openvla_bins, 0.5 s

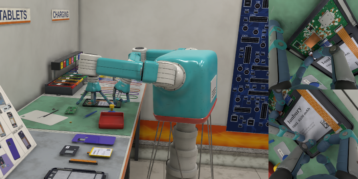R -100 71 1640, -41 88 24, 91 41 6, 5, tips 0 1 123, 19 0 91, 0 19 91, -19 0 91. L -217 80 1631, -1 97 24, 2 -24 97, 3, tips 0 8 110, 88 0 116, 0 -9 110, -89 0 115. Base. Camera 1303, 4 -97 -25

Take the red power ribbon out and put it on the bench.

128 128 128 128 128 128 15 128 128 128 128 128 128 128 128 128 128 128 128 128 122 126 128 128 128 0 128 128 128 127 128 129 128 128 128 131 128 130 128 128 128
